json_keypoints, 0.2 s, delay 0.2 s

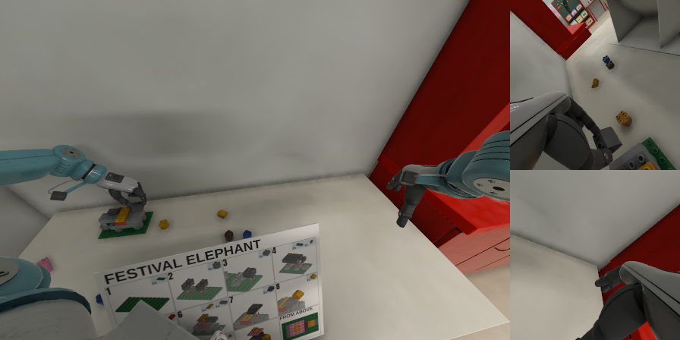R 526 -178 260, 0 0 -100, 100 0 0, 96, tips 15 -12 123, 21 106 124, 4 106 125. L 331 567 107, 1 0 -100, -58 81 0, 15, tips 15 -26 124, 15 -67 125, 7 -45 63. Base. Camera 148 34 586, 70 30 -65, 40 -92 0
{"right": {"points": [526.0, -177.9, 379.5, 468.0, -177.8, 259.5, 584.0, -177.9, 259.5], "thumb": [15.0, -12.0, 123.1], "index": [21.2, 105.6, 124.2], "middle": [4.0, 106.3, 125.3]}, "left": {"points": [330.1, 567.1, 227.4, 320.8, 581.2, 107.3, 341.0, 553.1, 107.5], "thumb": [15.2, -26.1, 124.1], "index": [15.0, -67.0, 124.9], "middle": [6.8, -44.5, 63.1]}, "base": [0.0, 0.0, 0.000]}

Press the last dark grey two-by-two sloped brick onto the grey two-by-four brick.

{"right": {"points": [526.0, -177.8, 379.5, 468.0, -177.8, 259.5, 584.0, -177.9, 259.5]}, "left": {"points": [278.7, 622.9, 236.3, 273.2, 631.4, 116.3, 284.3, 614.0, 116.4], "thumb": [17.0, -42.9, 119.3], "index": [17.6, -50.0, 119.9], "middle": [6.8, -44.6, 63.1]}, "base": [0.0, 0.1, 0.000]}
